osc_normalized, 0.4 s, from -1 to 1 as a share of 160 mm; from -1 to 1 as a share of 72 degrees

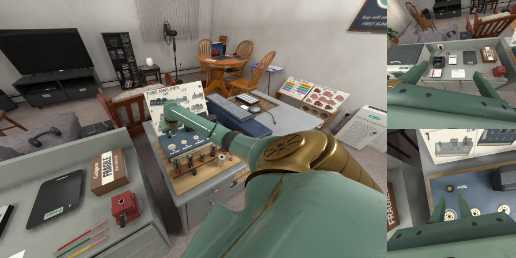R 578 -398 115, 34 -10 -94, -29 -96 0, 29. L 373 426 559, 82 -18 -55, -40 -86 -32, 110. Base. Head -50 40. Camera 128 -65 606, 49 -59 -64, -77 -64 0

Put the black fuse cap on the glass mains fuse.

[-0.503, 0.133, 0.122, 0.000, 0.000, -0.003, 0.31, 0.000, 0.000, 0.000, 0.000, 0.000, 0.000, -1.00, 0.000, 0.000, 0.000, 0.000, 0.000]
